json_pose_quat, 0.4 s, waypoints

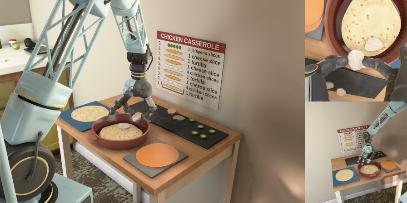R 675 57 941, 0 4 -100, -5 100 4, 32, tips 0 -30 158, 30 110 168, 0 25 160, -30 116 165. Base. Camera -273 -534 1496, 80 44 -40, 49 -87 2
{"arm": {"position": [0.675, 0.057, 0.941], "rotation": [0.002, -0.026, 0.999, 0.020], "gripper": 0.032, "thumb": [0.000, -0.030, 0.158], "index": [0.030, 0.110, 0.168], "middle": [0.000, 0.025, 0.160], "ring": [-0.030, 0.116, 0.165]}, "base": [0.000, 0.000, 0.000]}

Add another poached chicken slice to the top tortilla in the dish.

{"arm": {"position": [0.607, 0.125, 0.926], "rotation": [-0.006, -0.112, 0.993, 0.036], "gripper": 0.016, "thumb": [0.000, -0.027, 0.157], "middle": [0.000, 0.022, 0.158], "ring": [-0.030, 0.117, 0.164]}}
